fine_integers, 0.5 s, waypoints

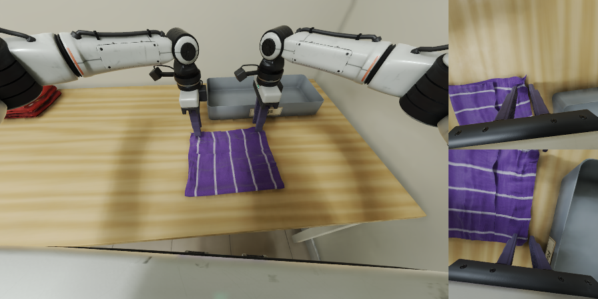R 567 -98 41, -1 0 -100, 99 13 -1, 33. L 533 120 42, 0 0 -100, 99 13 0, 32. Base. Head 3 53. Camera 144 4 435, 60 3 -80, 5 -100 0
56666,-9758,4088,-20692,-23558,42,3258,53340,11998,4172,-20746,-23568,39,3226,0,0,0,517,9206

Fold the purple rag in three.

56401,-9199,1509,-20697,-23556,47,3258,53398,12124,1564,-20742,-23580,35,3826,3,0,2,529,9186
